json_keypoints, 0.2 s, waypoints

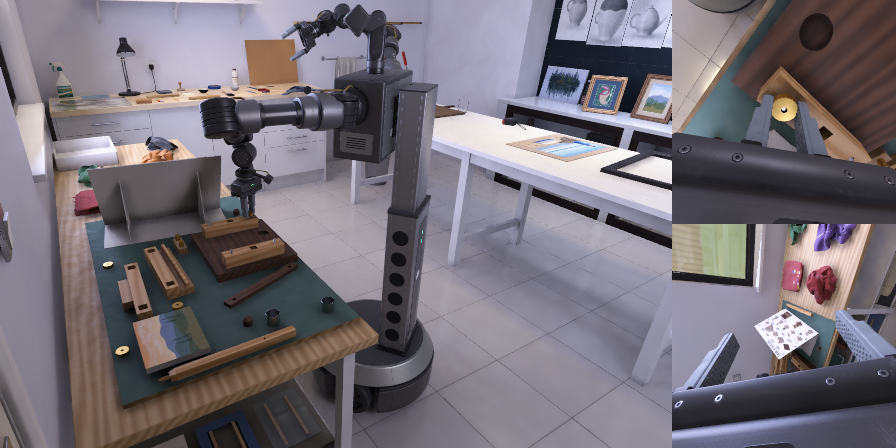R 550 -282 591, 60 62 -50, -1 -63 -78, 110. L 370 362 97, 0 0 -100, 10 100 0, 25. Base. Camera -467 1546 736, 35 -83 -43, -92 -40 1
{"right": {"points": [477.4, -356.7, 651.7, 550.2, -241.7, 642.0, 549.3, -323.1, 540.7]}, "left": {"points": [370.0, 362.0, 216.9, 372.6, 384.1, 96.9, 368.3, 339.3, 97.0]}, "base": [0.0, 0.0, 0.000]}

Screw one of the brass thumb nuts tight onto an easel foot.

{"right": {"points": [477.0, -356.9, 652.0, 550.8, -242.5, 642.1, 549.2, -324.1, 540.9]}, "left": {"points": [369.9, 361.9, 215.4, 371.5, 371.6, 95.4, 369.2, 351.6, 95.4]}}
